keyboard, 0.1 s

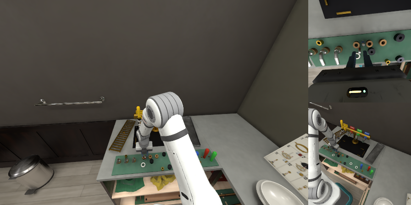R -68 728 440, 0 100 0, 100 0 8, 22. Base. Camera 806, 0 53 85, 100 0 0

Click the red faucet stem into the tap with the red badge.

> f10 w1
